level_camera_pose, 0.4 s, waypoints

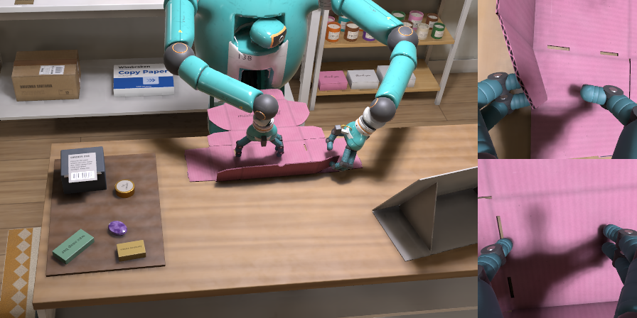R 124 1352 1545, -1 96 29, 99 -3 13, 106, tips 0 -62 145, 12 60 147, -12 62 147. L 340 1341 1517, -51 86 7, -16 -18 97, 48, tips 0 33 129, 12 -33 131, -12 -32 130. Base. Camera 1373, 3 67 74, 100 -5 0
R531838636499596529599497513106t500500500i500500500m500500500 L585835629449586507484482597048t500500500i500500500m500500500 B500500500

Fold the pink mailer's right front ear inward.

R531842636499596530599498512091t500505502m500494502 L573834639453588499484492598047i500502500
